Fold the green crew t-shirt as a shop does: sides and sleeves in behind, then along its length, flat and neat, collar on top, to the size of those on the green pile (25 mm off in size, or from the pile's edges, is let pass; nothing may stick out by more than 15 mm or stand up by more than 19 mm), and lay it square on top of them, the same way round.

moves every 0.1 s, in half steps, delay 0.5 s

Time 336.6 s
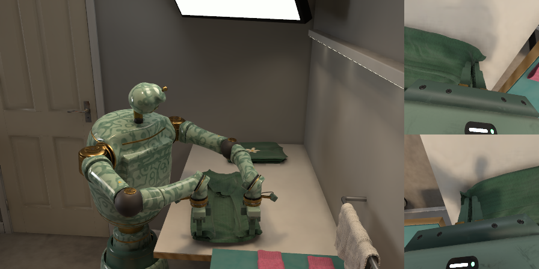C519 R495710569500600500500500600004e439650523 L546710569500600500501500400006e531650639

R500496502
hold
hold
hold
hold
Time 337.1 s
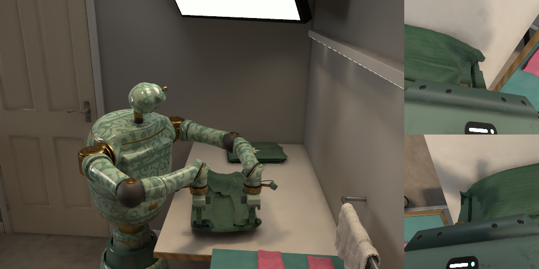C519 R495700572500600500499500600004e441642524 L546700573500600500500500400006e534645644

R499484512 L499484512
R498466524498500500500 L500466524498500500500
R500450538 L502450536
R500442544496500500500e524458524 L500442544498500500500
R501438546 L499438546496500500500
R499438546496502500500 L501438546
R499440550 L501440548498502500500e515460549
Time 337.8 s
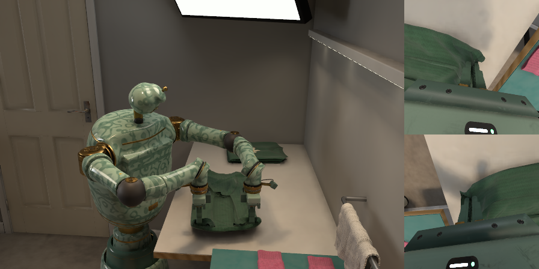C519 R495698574500600500499500600004e442639525 L546698574500600500501500400006e535643646

R499442552498502500500 L499440550498502500500e513462551
R499444554498502500500 L499444552498502502500e509464555
R501446554 L499444552498502502500
R500446556496500498500 L499444554498502500500
R499448552 L499448552498500500500
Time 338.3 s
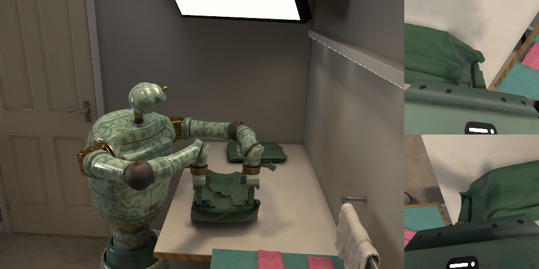C519 R495682585500600496500504600004e449626533 L546682585500600497500497400006e541633660

R500456544498502500500 L500456542498500500500
R499468532 L501468530
R500484516 L500484516
hold
hold
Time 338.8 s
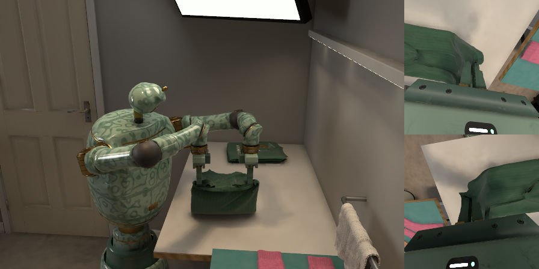C519 R495668600500600494501506600004e454612546 L546668599500600494498494400006e542625674

hold
L498498500
hold
hold
B497504500
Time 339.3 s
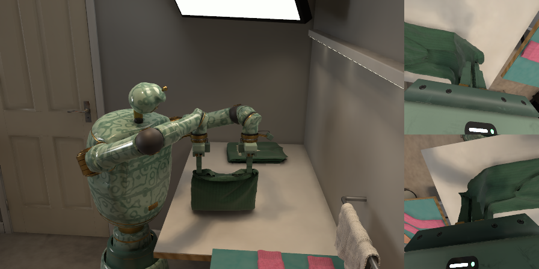C519 R495662605500600493502507600004e454608550 L546662605500600493498493400006e542623678

B492510500
R498498504 B487518500
B483524500
L500498504 B479529500
B475533500
B473537500
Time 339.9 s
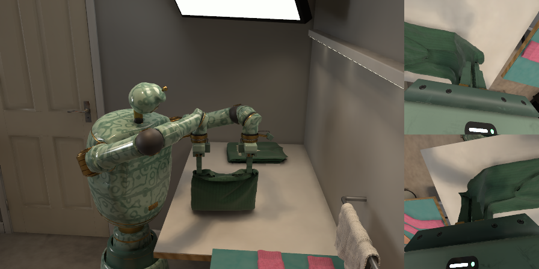C519 R495663606500600494502506600004e454608550 L546662605500600494498494400006e542623679

B471539500
B471540500
B472538500
B473537500
B475534501
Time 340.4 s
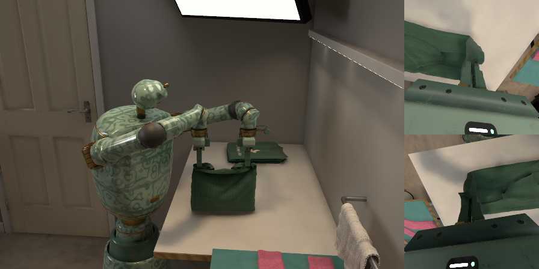C519 R495662627500600494502506600004e454608571 L547662626500600494498494400006e543623700

B478530501
B482524500
B487517500
B492510500
hold
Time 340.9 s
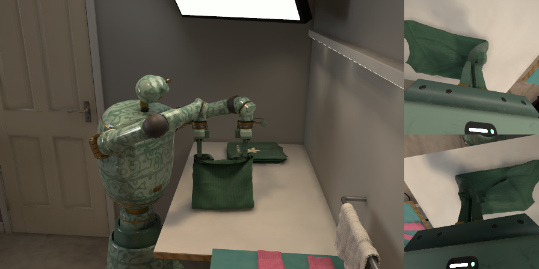C519 R496662652500600493502507600004e455608596 L547662652500600493498493400006e543623725

hold
hold
hold
hold
hold
